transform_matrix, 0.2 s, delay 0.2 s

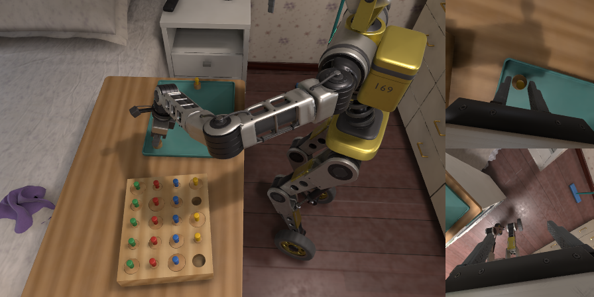R 379 -270 250, 0 0 -100, 0 -100 0, 110. L 536 368 48, 27 15 -95, 48 -88 0, 36. Base. Camera 13 878 923, 28 -53 -80, -89 -46 -1
right matrix: 1.000 -0.001 0.001 0.379 -0.001 -1.000 0.000 -0.270 0.001 0.000 -1.000 0.250; gripper: 0.110
left matrix: 0.833 0.481 0.274 0.536 0.457 -0.877 0.149 0.368 0.312 0.001 -0.950 0.048; gripper: 0.036
base: 0.000 0.000 0.000

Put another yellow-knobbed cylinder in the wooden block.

left matrix: 0.833 0.481 0.274 0.536 0.457 -0.877 0.149 0.368 0.312 0.001 -0.950 0.055; gripper: 0.000
